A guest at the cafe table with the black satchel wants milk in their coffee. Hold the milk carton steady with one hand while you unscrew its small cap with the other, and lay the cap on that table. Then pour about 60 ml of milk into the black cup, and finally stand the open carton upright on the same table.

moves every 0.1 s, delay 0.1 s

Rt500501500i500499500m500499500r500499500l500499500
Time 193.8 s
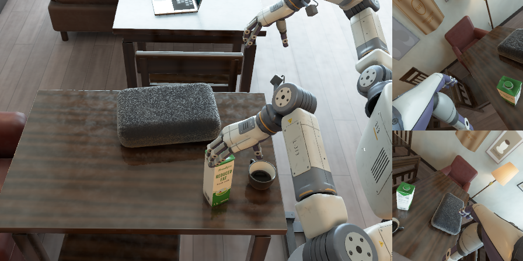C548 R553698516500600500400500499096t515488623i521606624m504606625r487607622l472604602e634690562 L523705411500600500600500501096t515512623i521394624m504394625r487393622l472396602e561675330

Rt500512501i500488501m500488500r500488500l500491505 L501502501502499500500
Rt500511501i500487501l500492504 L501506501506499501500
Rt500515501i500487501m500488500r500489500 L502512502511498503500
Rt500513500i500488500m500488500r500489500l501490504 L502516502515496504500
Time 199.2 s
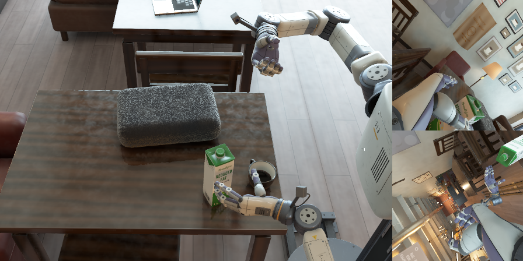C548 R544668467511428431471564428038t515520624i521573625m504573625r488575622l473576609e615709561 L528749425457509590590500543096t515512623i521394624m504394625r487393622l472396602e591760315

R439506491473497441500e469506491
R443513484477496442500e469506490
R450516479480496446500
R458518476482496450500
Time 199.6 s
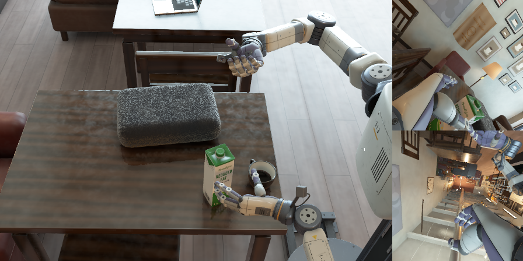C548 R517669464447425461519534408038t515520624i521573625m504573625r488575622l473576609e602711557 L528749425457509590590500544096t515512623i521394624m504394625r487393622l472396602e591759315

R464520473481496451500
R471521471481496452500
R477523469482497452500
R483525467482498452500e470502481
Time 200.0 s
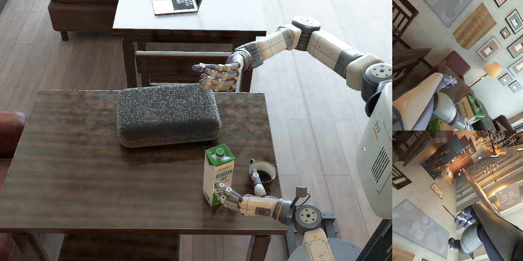C548 R500680453409472471534487407038t515520624i521573625m504573625r488575622l473576609e588712551 L529749425457509590590500544096t515512623i521394624m504394625r487393622l472396602e591759315

R489526465482500454500e471500480
R494525466483502455500e472498478
R500525466483503456500e473497476
R506525466484504457500e475497476
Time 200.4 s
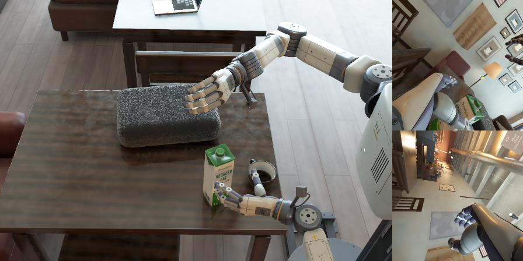C548 R494693438410531470510447416038t515520624i521573625m504573625r488575622l473576609e575712541 L528749425457509590590500544096t515512623i521394624m504394625r487393622l472396602e591760315

R510525467486506458500e477495477
R512523470488509460500e478493476
R514523475491512462500e480490476
R515522481493514464500e483488478
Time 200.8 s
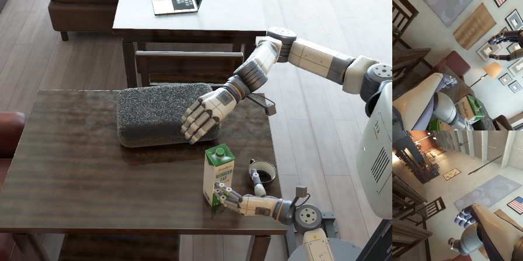C548 R500706424441573466464438430038t515520624i521573625m504573625r488575622l473576609e565710531 L529749425457509590590500543096t515512623i521394624m504394625r487393622l472396602e591760315

R515522488495517467500e486485481
R514522495498519470500e489483485 Le499502499
R512520503501521474500e492480487
R510518510503524477500e494479489
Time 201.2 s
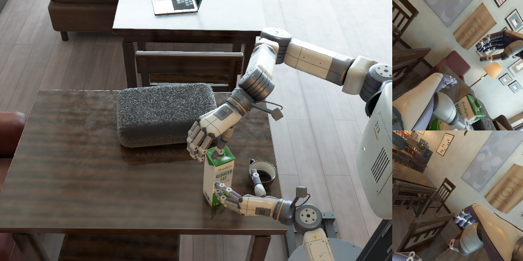C548 R507717419475592470423462448038t515520624i521573625m504573625r488575622l473576609e560704523 L529749425457509590590500543096t515512623i521394624m504394625r487393622l472396602e591760315

R508515515504526481500e496478491
R508513518505526484500e498476493
R507510520505526487500e499477493
R506507522505525489500e499481492
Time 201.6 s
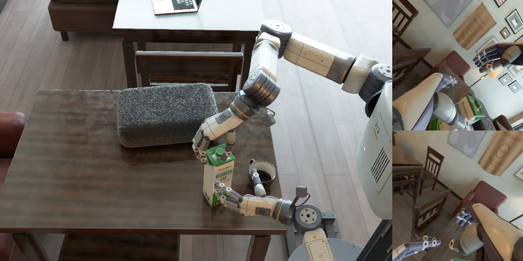C548 R512724425495598480402491480038t515520624i521573625m504573625r488575622l473576609e558695520 L529749425457509590590500543096t515512623i521394624m504394625r487393622l472396602e591760315

R505504522506524492500e500482494
R505502522506523494500e500483493
R505501520506521496500e501484495
R505500519505520498500e501485495
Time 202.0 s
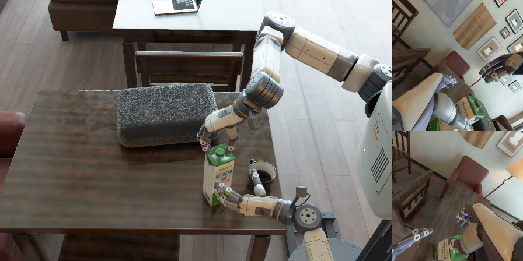C548 R515726435502599489402504517038t515520624i521573625m504573625r488575622l473576609e558687517 L529749425457509590590500543096t515512623i521394624m504394625r487393622l472396602e591760315

R505498518505518499500e501488496
R504497516505515500500e501489496
R503497514504513500500e502488496
R503497512503511500500
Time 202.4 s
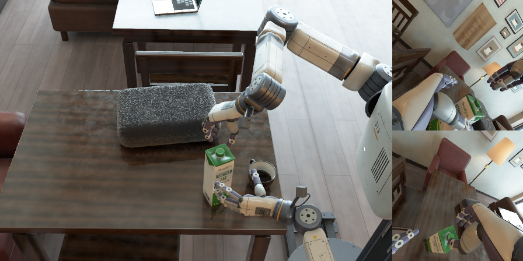C548 R516726443501600495410503543038t515520624i521573625m504573625r488575622l473576609e559682515 L529749425457509590590500543096t515512623i521394624m504394625r487393622l472396602e591760315

R503498509503509500500
R502498507503507500500
R501499505502504501500
hold
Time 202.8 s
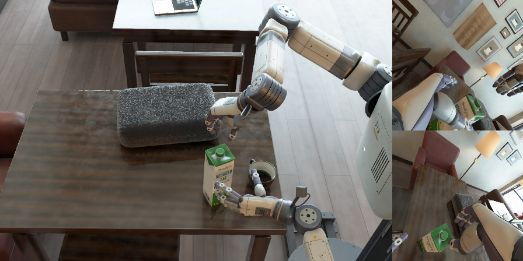C548 R518724447500600500417501555038t515520624i521573625m504573625r488575622l473576609e559679514 L529749425457509590590500543096t515512623i521394624m504394625r487393622l472396602e591760315

hold
hold
R500504500e501496500 L497503506t500496501i500502501m500501500r500503500l500502501e503509507
R500508500e502494500 L495506512t500486503i500507502m500504500e505517517
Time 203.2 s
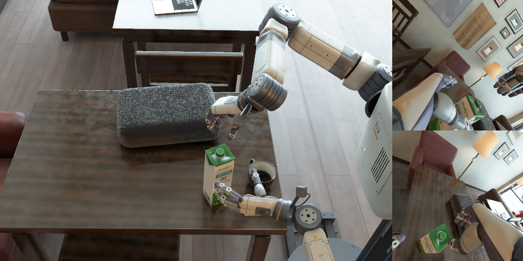C548 R518725448500600500417500556038t515520624i521573625m504573625r488575622l473576609e559679515 L528749425457509590590500543096t515512623i521394624m504394625r487393622l472396602e591760315

R500513500e502495499 L492509520t500494502i500503501m500502500r500502500e506524526
R500517501 L489510526t500499500i500503500m500505500r500504500l500502501e507528535
R500519501 L487509529t500497500i500503500m500501500e507528540
R499519501500501499500 L487506528500499499500t500500499m500504500r500504500l500501501e501520537
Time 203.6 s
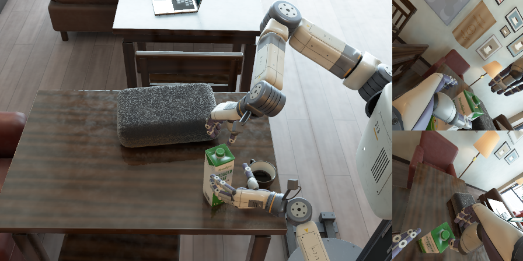C548 R518731448500600500417500556038t515520624i521573625m504573625r488575622l473576609e560677514 L524753435457509590590500543091t515505625i521400626m504398625r488398622l472398604e593769326

R500518500 L488504526t500495501i500503501m500502500r500503500l500503502e494510531
R500515500 L489501523t500487501i500507501m500505500r500504500l500504502e490504525
R500512500 L491500518t500499500i500501500m500501500e491501519
R500509500 L494500513t500490500i500504500m500503500e493500513
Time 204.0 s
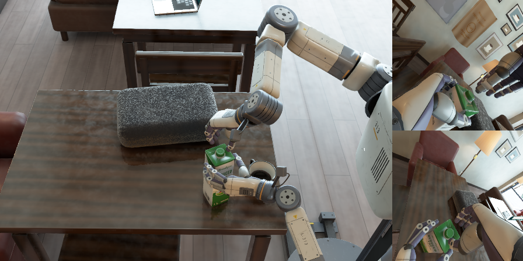C548 R518738448500600500418500557038t515520624i521573625m504573625r488575622l473576609e558681514 L519754445456509590590500544077t515496626i521406627m504402625r488402622l472402606e592775340

L497500507t501481499i500509500m500506500r500504500l500503501
Lt501472498i500515501m500509500r500501500l501500500
Lt500513498i500496499m500501500
R500500500 Lt499512498m500505500r500505500l500509503
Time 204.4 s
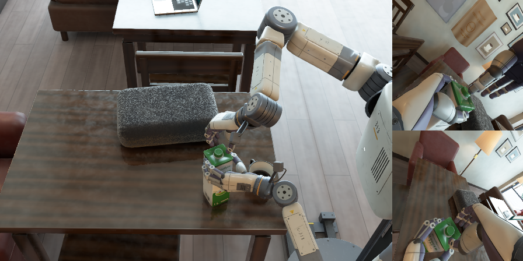C548 R518740448500600500418500557038t515520624i521573625m504573625r488575622l473576609e558682514 L518754448456509589590500544063t516486626i521409626m504408625r488405622l472404606e590775343

Lt500501499i500499500m500502500r500507500l500506503
Lt501480499i500508501m500506500
Lt502467497i500516501m500507500
Lt501470495i500515500m500507499r500504500
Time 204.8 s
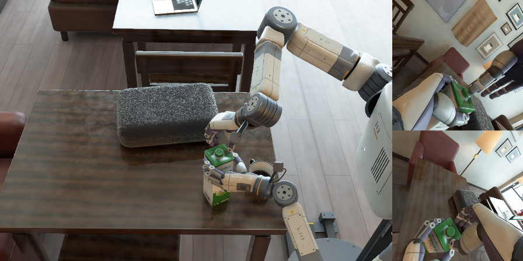C548 R518740448500600500418500557038t515520624i521573625m504573625r488575622l473576609e558682514 L518754448456509589590500544063t516489625i521410627m504410625r488411622l472409609e590775343

Lt501471494i500516499m500511499r500506500l500504501
Li499517499m500512499
Lm500513499r500506500l500505501
Lt500471494m500511499r500506500l500501500
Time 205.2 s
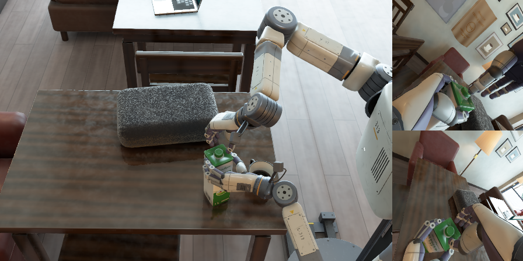C548 R518740448500600500418500557038t515520624i521573625m504573625r488575622l473576609e558682514 L518754448456509589590500544060t517487625i521412626m504412625r487412622l472412609e590775343

Lt500471493i500515499
hold
hold
R499503499 Ll500502500
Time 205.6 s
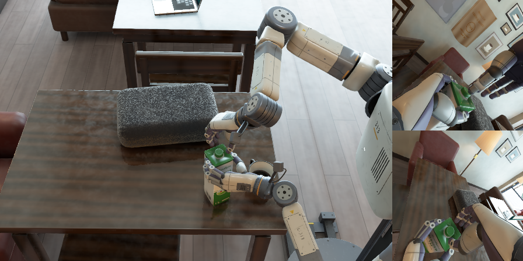C548 R518740448500600500418500557038t515520624i521573625m504573625r488575622l473576609e558682514 L518754448456509589590500544059t517487625i521412626m504413625r487413622l472412609e590775343

R499506498499499500500
R499510498
R499513499
R499511500
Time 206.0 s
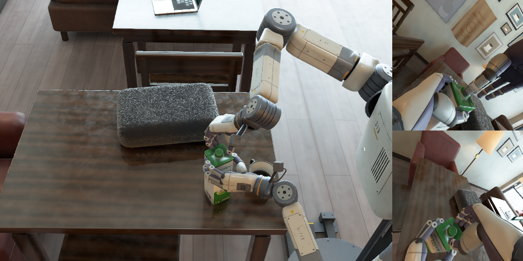C548 R517743448500600499417501556038t515520624i521573625m504573625r488575622l473576609e557684514 L518754448456509589590500544059t517487624i521412626m504413625r487413622l472414609e590775343

R499508500 Lt498471494r501505500l500502500
hold
hold
Rt500506500i500496500m500496500r500495500l500496500 Ll501500500
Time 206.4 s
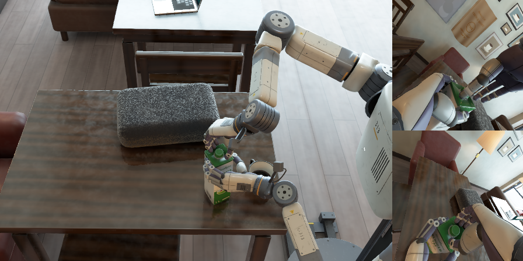C548 R517746448500600499417501556038t515520624i521573625m504573625r488575622l473576609e557686514 L518754448456509589590500544059t517487624i521413626m504413625r488413622l472414609e590775343

hold
Rt500506500i500496500m500495500r500495500l500496500
Rt500505500i500496500m500495500r500494500l500495500 Lt497470493l500501501
Rt500504500i500496500r500495500l500495500
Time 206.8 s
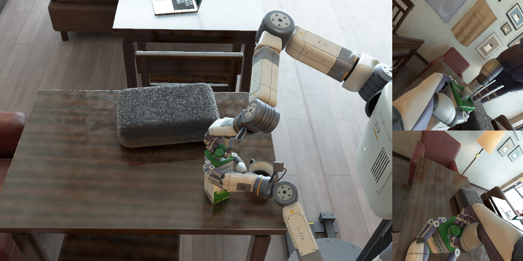C548 R517745448500600499417501556028t515526624i521569625m504569625r488569622l473572609e557686514 L518754448456509589590500544059t517487624i521413626m504413625r488413622l473414609e590775343

Rt500501500i500496500m500495500r500494500l500495500
Rt500499500i500496500m500495500r500494500l500495500
Ri500501500r500494500l500495500
Ri500501500m500495500r500494500l500495500 Lt496470493m501510498
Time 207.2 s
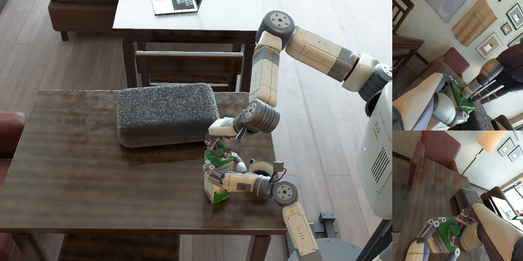C548 R517745448500600499417501556023t515526625i521565625m504563625r488562622l473565609e557686514 L518754448456509589590499544059t517487624i521413626m504413625r488413622l473414610e590775343

Rt500508498i500497499m500500499r500498500
Rt501518495i500491498m500497498
Rt501519495i500491498
Rt501514496i500493498
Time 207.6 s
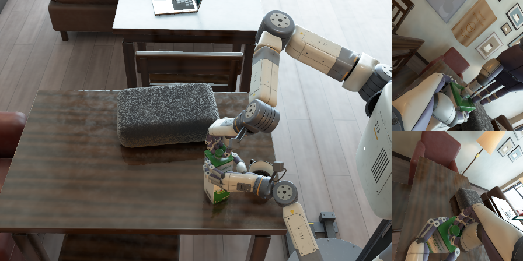C548 R517746448500600499417501556020t515528624i521565625m504562625r488559622l473561609e557686514 L518754448456509589590499544059t517487624i521413626m504413625r488413622l473414610e590775343

R500500500t501516495i499491497m500495498
Rt502518494i499490497m500494498
hold
hold
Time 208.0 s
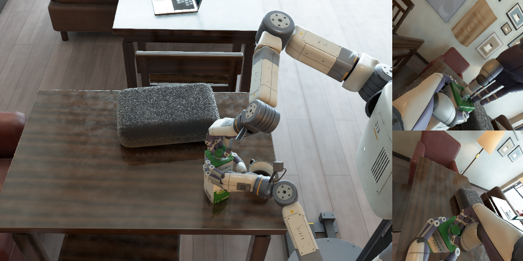C548 R517746448500600499417501556019t515529624i521565625m503562625r488559622l473561609e557686514 L518754448456509589590499544059t517487624i521413626m504413625r488413622l473414610e590775343

R500499500500494500500t502526490i499485495m501492497 L500501499t495470494m501509499l499500500
R500499500500488500500t503528490i499484495
R499499500500484501500t503529489i499483494m501491496r500499500l500499500e508498514
R499499500500483501500t502531488i499481494
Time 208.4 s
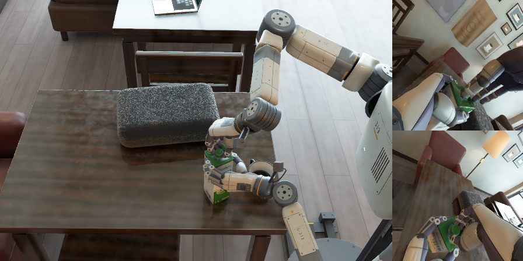C548 R517746448500600500411500546018t517530624i521565625m504562625r488559622l473561609e558686516 L518754448456509589590499544059t516487625i521413626m504413625r488413622l472413609e590775343

R499499500500482500500t501534485i499479492m501490496
R500499500500481500500t500538482i500476491m501489496
R499499500499482500500t499539480i500474489
R499499500499484500500 Ll501501500
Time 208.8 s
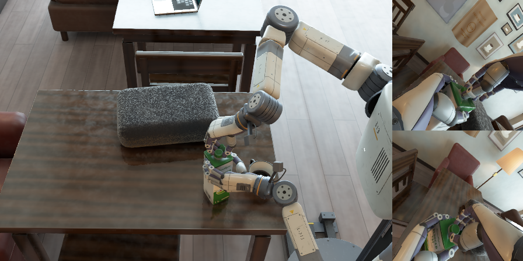C548 R517746448500600500402500521016t520531624i521566626m504560624r488558622l473560609e561686522 L518754448456509589590499545059t517487625i521412626m504413625r488413622l472413609e590775343

R499500499500490500500t498538480
hold
R500499499t496537481i502473489
Lt494471493m500510499
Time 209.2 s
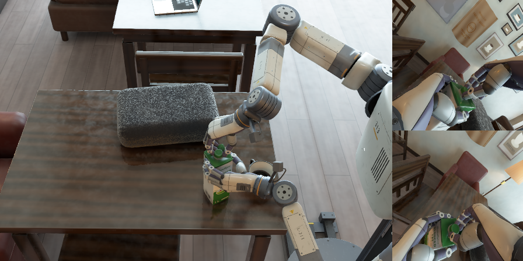C548 R517746448500600500400500510016t521532624i517566625m504559624r488558622l473560609e563687526 L517754448456509589589499545059t517487625i521412626m504412625r488413622l472413609e590775343

R499499500500499500500t494537481i503472489
R499499499500496500500t493535483i505473490m501492496e502497502
R499499498500493500500t493536482i505472489m501491496e503497503
R500499498499492500500t493538480i505471488
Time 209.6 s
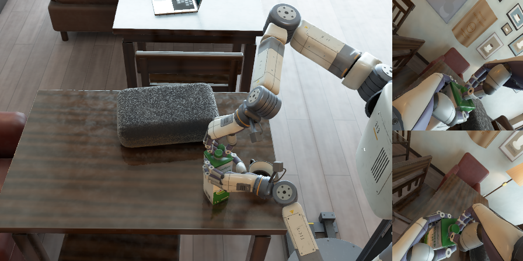C548 R517746448500600500400500506016t521532624i517566625m503559624r488558622l473560609e564687526 L517754448456509589590499545059t516487625i521412626m504412625r488413622l472413609e590775343

R500499498499492500500
hold
R500499498t491538480
R500499498500499500500
